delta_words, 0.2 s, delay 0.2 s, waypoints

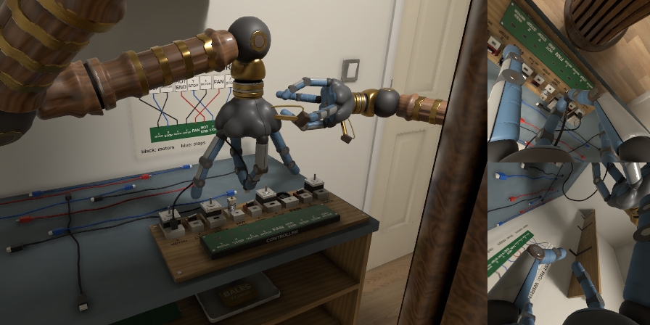R 119 198 921, -99 0 -15, 0 -100 0, 23, tips 0 -21 179, 146 0 158, 0 22 179, -144 0 160. L 11 309 673, 1 100 1, 47 0 -88, 5, tips 0 11 178, 123 0 175, 1 -13 178, -116 0 177. Base. Camera 451, 0 37 93, 100 -1 0

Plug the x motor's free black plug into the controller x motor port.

R near 1 close 1t500500500i500500500m500500499r497500498 L left 1 down 67 near 1 tipright 1 close 5t500470478i506500495m499543462 B500500500
